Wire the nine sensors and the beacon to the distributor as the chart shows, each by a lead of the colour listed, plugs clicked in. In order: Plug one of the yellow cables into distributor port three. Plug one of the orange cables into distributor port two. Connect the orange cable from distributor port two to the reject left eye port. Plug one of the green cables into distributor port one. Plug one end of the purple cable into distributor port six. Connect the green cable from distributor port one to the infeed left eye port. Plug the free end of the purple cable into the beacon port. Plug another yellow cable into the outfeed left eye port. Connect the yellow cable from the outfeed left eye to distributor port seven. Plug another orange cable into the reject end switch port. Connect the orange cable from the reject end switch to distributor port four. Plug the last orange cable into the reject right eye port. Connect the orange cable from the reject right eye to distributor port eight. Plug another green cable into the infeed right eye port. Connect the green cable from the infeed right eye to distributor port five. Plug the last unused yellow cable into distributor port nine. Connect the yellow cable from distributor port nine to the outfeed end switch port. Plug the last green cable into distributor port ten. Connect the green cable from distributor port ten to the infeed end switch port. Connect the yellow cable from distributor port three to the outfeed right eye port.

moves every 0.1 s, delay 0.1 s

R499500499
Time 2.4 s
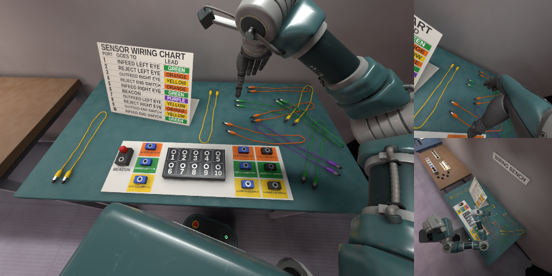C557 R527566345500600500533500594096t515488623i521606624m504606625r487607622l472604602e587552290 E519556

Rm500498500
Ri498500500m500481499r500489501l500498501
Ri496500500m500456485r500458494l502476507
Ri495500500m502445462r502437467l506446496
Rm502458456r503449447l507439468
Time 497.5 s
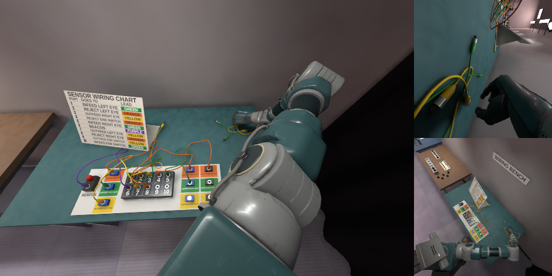C555 R548665402489563576401500486011t515529624i515565625m506544574r490540566l479539559e572559333 E447555

hold
R499511499499502503500t501495500i500505500
R499523500499503506500
R499525500500502505500
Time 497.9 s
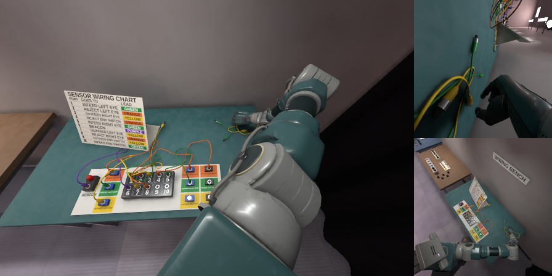C555 R548668402488564576401497487014t515526624i515567625m506544574r490540566l479539559e571561334 E447555

R499518500t500498500
R499509499500501500500
R500502498
hold
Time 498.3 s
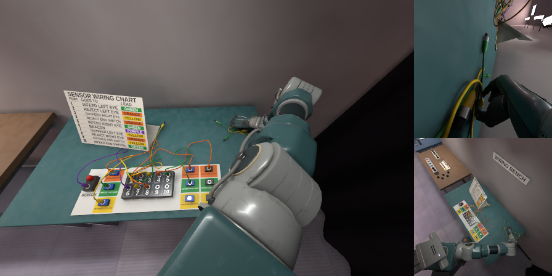C555 R548675403487564576401494489018t513524624i515570625m506544574r490540566l479539559e567571335 E447555

hold
Rt503499501
hold
Rt503501501i500498500
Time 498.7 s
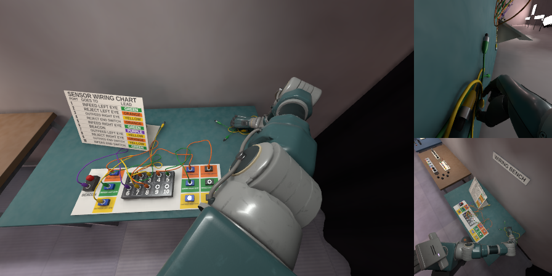C555 R548675403488564576401494489017t513524624i515570625m506544574r490540566l479539559e567571335 E447555

Rt502505500i500496500
Rt502505500
Rt502506500i500496500
Rt502505500i500496500
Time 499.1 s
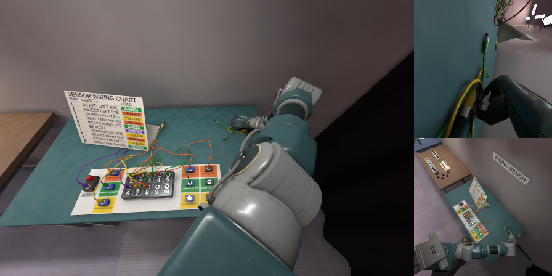C555 R548675403488564576401494489012t513528624i515567625m506544574r490540566l479539559e567571335 E447555

Rt502505500i500496500
Rt502506500i500496500
Rt502506500i500495500
Rt502506500i500495500
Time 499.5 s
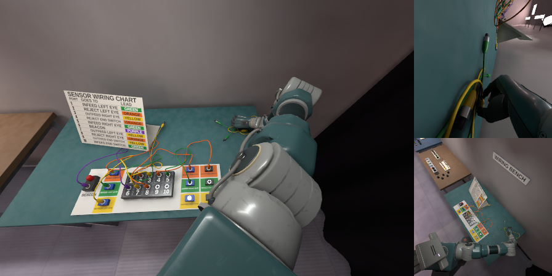C555 R548675403488564576401494489005t513533625i516562625m506544574r490540566l479539559e567571335 E447555

Ri500499500
Rt503506498i501496498m500500499
Rt503511496i501491496m500500497r500500497l500501498
Rt503511496i502489496l501500497
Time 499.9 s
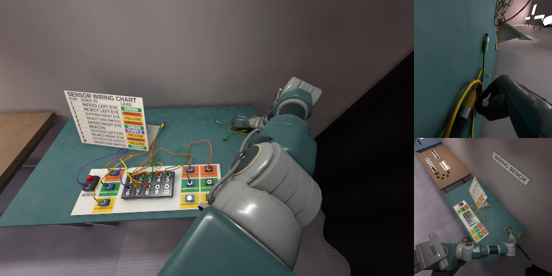C555 R548675403488564576401494489002t513535625i516561625m506544574r490540566l479539559e567571335 E447555

Rt502507498i501493498m500500497r500500497l501501497
Rt502505499i501495499m500500497r500500497l501501498
Rm500500497r500500497l500500498
Rm500500497l500500498
Rm500500497r500501498l500500498
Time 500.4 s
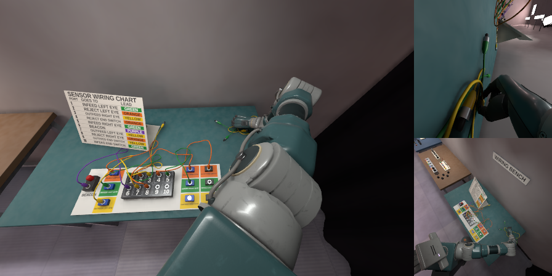C555 R548675402488564576401494489002t513535624i516560625m507544570r490540561l479540556e567571335 E447555

hold
hold
R501499499
hold
hold
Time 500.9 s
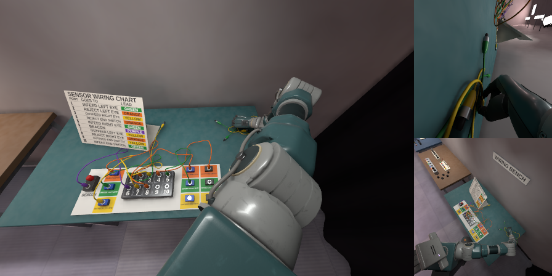C555 R548675403488564576401494489002t513535624i516561625m507544567r490541559l479540554e567571335 E447555

hold
Rt503509497i501491497m500500499r500501499l500501499
R500497499t503512496i502488496m500500498r500501498
R499488499m500500497l500501498
R499476499501500500500r499501498
R498465498503500500500m500501498
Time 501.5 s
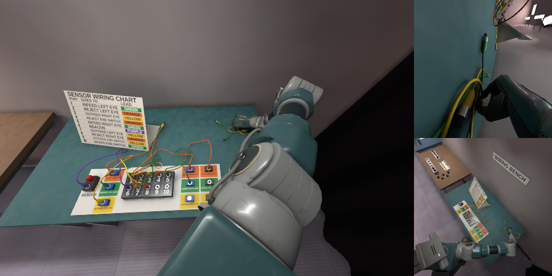C555 R548673402488564576401494489001t514536624i516560625m507544565r490542558l478541552e568569334 E447555

R497458498506499501500t502513496i501487496
R495455498513499501500
R494456497519499501500t502516495i502484495r500500499
R494458497521498501500t502518493i503482493
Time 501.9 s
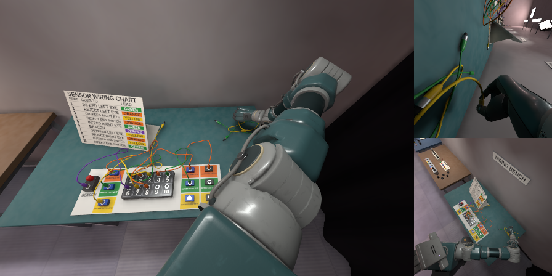C555 R546656403487555582401495488002t514536624i516560625m507545563r490543557l478541552e574555332 E447555

R493458498522498501500t503521492i504479492
R492457498522498501500t504523491i504477490
R492457498521498502500t504525489i504475488
R492458498520499502500t505525489
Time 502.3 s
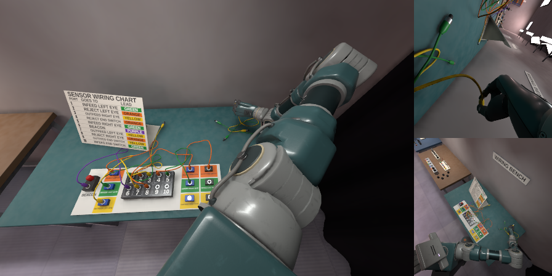C555 R543636402484526595401498484001t513536624i519559625m507545563r490543556l478541551e578546328 E447555

R491458497520499502500e507492492
R490458497519498502500t509525490l500501499
R490458497518498502500
R490458497518498502500
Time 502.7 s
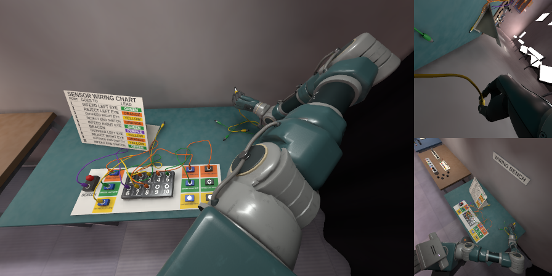C555 R540616402482497598402500482000t510537623i518558625m507545563r490543556l478542551e581541325 E447555

R490458497518498502500
R489459497518498503500
R489458497517499503500
R488458496514499502500t509522491i502479491
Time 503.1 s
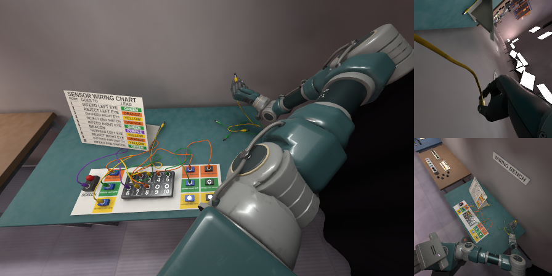C555 R535597401480470593402503480000t511537624i518558625m507545563r490543556l478542551e583537322 E447555

R488457495511498502500t509519493i501483493r500501500
R488457495509498502500t510522491i502480491
R488457496508498501500t508525490i503477490
R487457495507498501500t505526489i504476489
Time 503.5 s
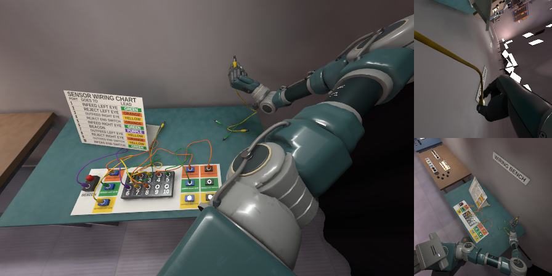C555 R530578399479454586402503478001t515536624i516559625m507545563r490543556l478542550e585532317 E447555

R486457495507498502500t503523491i502479491
R486457495508498502500t503520492i503482492
R486458495508499501500t502518494i503484494m500500499
R485458495507499501500t501512496i501490496
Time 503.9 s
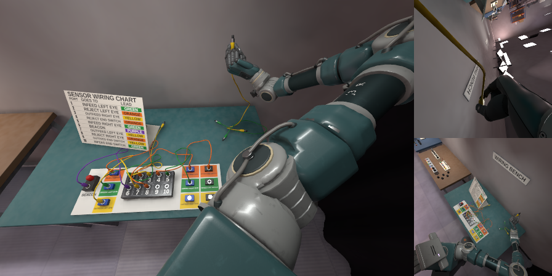C555 R524559398478444580403503476001t516536624i516559625m507545563r490543556l478542550e588527311 E447555

R484457495507498502500
R484457495505498502500i502489497
R485458494503498501500
R484458493502498500500
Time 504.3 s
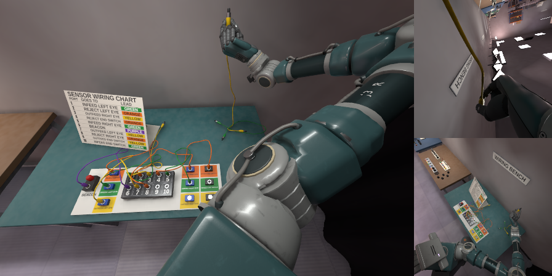C555 R518540396478436574403503475002t516536624i516560625m507545562r490543556l478542550e589523307 E447555

R484457494t500511497m500500501
R483457494500498500500
R483457494t500513496i501486495
R483458493500498501500t501512496i502488496
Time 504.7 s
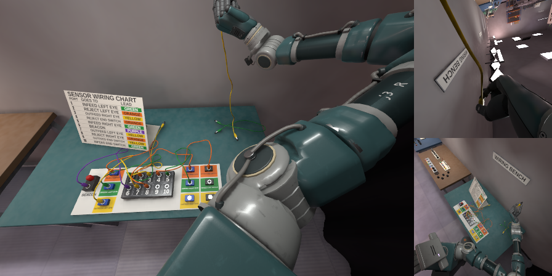C555 R511522394477435573404504472002t515536624i516560626m507545563r490543556l478542550e590519302 E447555

R483458493i502488496
R483458494500498500500
R482458494t501513496i501487495e495490500
R482458493500498500500t501511496i501488495e494489501
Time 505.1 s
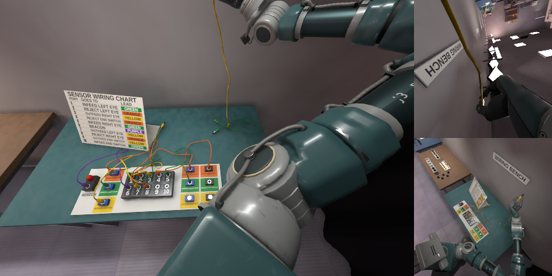C555 R504503392475435572405503470002t515536624i516560626m507545563r490543556l478542550e590516300 E447555

R483458493t501514495i502486495e493490502
R484460493t502517494i503483494e492491502
R484463494t501515495i502486495e492490503
R486469495t502517494i503483494e492491503
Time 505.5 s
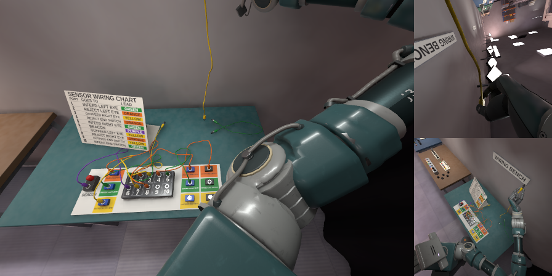C555 R496485390474435572405503468001t514536624i516559625m507545563r490543556l478542550e587512300 E447555

R490477495t501512496i502489496e494493502
R495487496e497497502
Re499499501
hold
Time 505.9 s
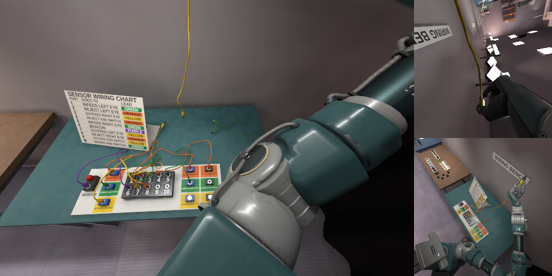C555 R492475389474435572405503468002t514536624i516560625m507545563r490543556l478542550e585508301 E447555

R499500498i502488496
hold
hold
hold
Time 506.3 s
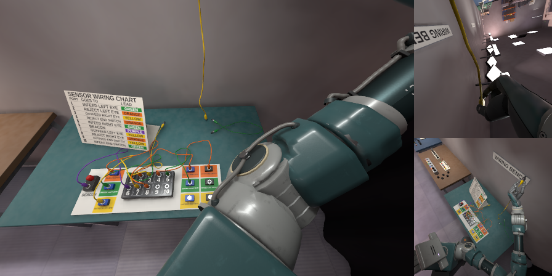C555 R492475389474435572405503468002t514536624i516560625m507545563r490543556l478542550e584508301 E447555

hold
hold
hold
hold
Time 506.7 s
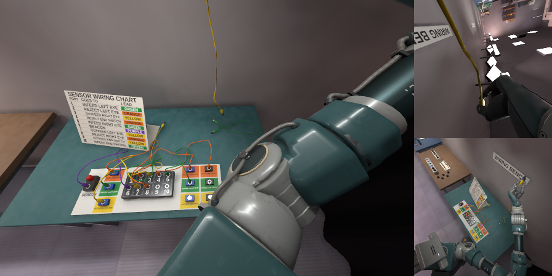C555 R492475389474435572405503468002t514536624i516560625m507545563r490543556l478542550e584508301 E447555

hold
hold
hold
hold
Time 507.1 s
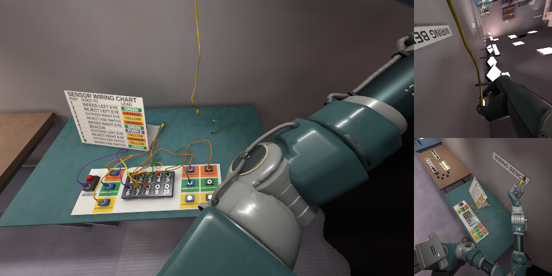C555 R492475389474435572405503468002t514536624i516560625m507545563r490543556l478542550e584508301 E447555

hold
hold
hold
hold
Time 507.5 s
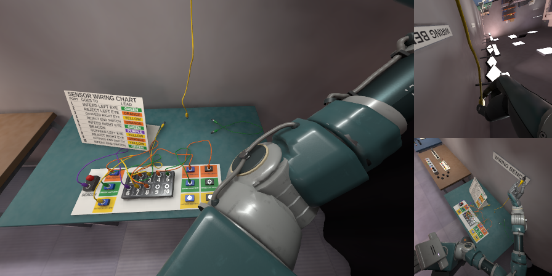C555 R492475389474435572405503468002t514536624i516560625m507545563r490543556l478542550e584508301 E447555

hold
hold
hold
hold
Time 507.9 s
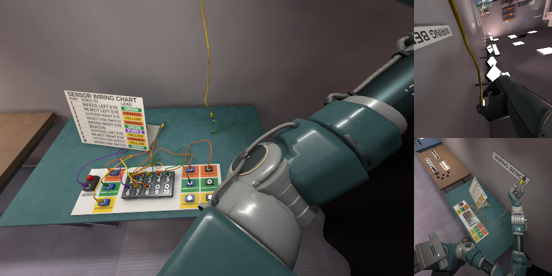C555 R492475389474435572405503468002t514536624i516560625m507545563r490543556l478542550e584508301 E447555

hold
hold
hold
hold
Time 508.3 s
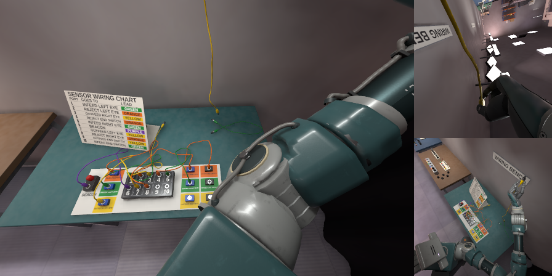C555 R492475389474435572405503468002t514536624i516560625m507545563r490543556l478542550e584508301 E447555

hold
hold
hold
hold
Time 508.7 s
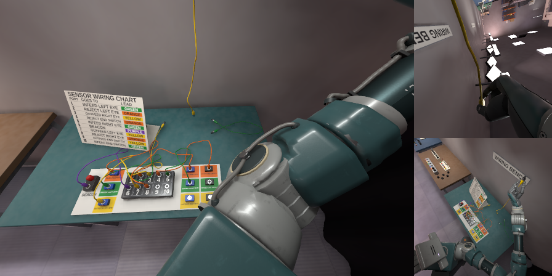C555 R492475389474435572405503468002t514536624i516560625m507545563r490543556l478542550e584508301 E447555

hold
hold
hold
hold
